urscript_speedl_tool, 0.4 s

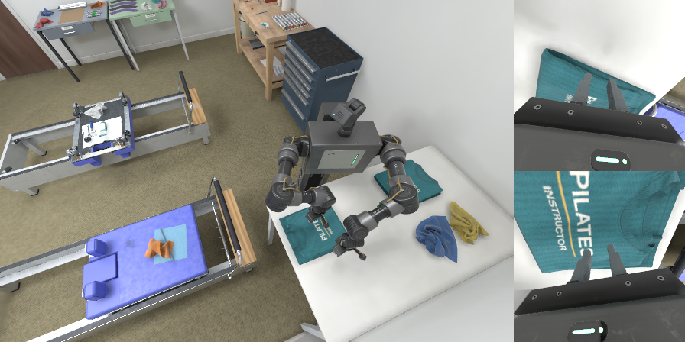R 296 1184 433, 0 100 0, -84 0 -54, 30. L 407 1184 263, 0 100 0, -85 0 -53, 30. Base. Camera 2081, -2 84 54, 100 2 0

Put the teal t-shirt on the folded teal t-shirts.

speedl(in_tool([-0.007, -0.029, 0.000, -0.02, 0.00, 0.03]), a=5) # right
rq_move(179) # right
speedl(in_tool([-0.008, -0.022, 0.001, -0.02, 0.00, 0.03]), a=5) # left
rq_move(179) # left
set_base([0.000, 0.000, 0.000])
